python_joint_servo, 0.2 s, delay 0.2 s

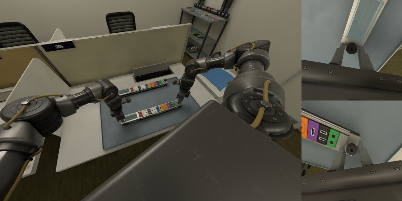R joints 86 76 -117 111 -62 -12 -78, 357 -505 65, 0 0 -100, 35 -94 0, 33. L joints 81 -13 -106 68 -74 -3 73, 483 -71 66, 0 0 -100, -99 14 0, 33. Torso joints 739. Base. Head -36 53. Camera 110 -44 687, 49 -36 -80, -59 -81 0
right.servo_j([1.509, 1.324, -2.038, 1.944, -1.082, -0.202, -1.358])
right.gripper.move(0.033)
left.servo_j([1.410, -0.224, -1.847, 1.185, -1.288, -0.059, 1.281])
left.gripper.move(0.033)
torso.move(0.739)
base.move(0.000, 0.000, 0.000)
head.move(-0.631, 0.922)

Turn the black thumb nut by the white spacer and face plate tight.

right.servo_j([1.569, 1.317, -2.121, 1.946, -1.050, -0.199, -2.208])
left.servo_j([1.405, -0.226, -1.842, 1.178, -1.294, -0.065, 2.123])
